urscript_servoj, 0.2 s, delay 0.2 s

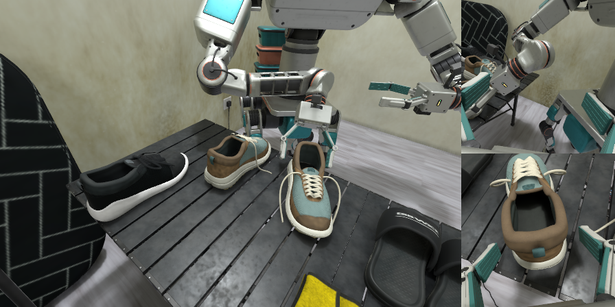R joints 66 24 -83 114 42 -131 140, 580 -140 548, 66 -25 -71, -28 -96 7, 127. L joints 53 40 -41 99 -76 92 -116, 469 84 722, -40 -91 -7, -92 40 -2, 144. Torso joints 103. Camera 1078 -437 952, -80 11 -59, 11 99 4
servoj([1.1512, 0.4203, -1.4533, 1.9960, 0.7394, -2.2872, 2.4501]) # right
rq_move(31) # right
servoj([0.9334, 0.7031, -0.7225, 1.7298, -1.3298, 1.5985, -2.0186]) # left
rq_move(0) # left
set_torso([0.103])

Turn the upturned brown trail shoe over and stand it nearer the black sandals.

servoj([0.8881, 0.2684, -1.1247, 2.2448, 0.8551, -2.7869, 2.4066]) # right
servoj([0.9340, 0.7035, -0.7220, 1.7309, -1.3297, 1.5982, -2.0178]) # left
